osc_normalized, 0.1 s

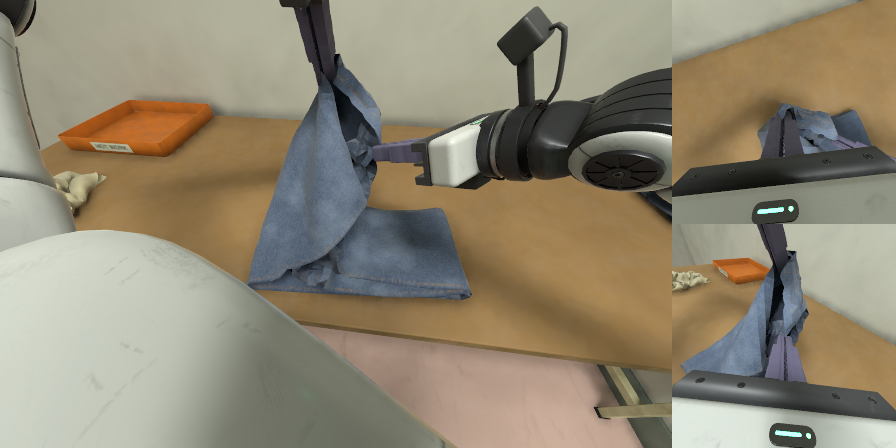R 453 174 991, 30 83 -47, 94 -34 0, 2. L 473 302 1075, 45 14 -88, 30 -95 0, 4. Base. Head 35 48. Camera 134 45 1185, 55 38 -74, 57 -82 0

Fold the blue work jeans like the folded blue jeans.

[-0.022, -0.059, 0.022, 0.000, 0.000, 0.000, 1.00, 0.009, -0.021, -0.007, 0.000, 0.000, 0.000, 1.00, 0.000, 0.000, 0.000, 0.000, 0.000]
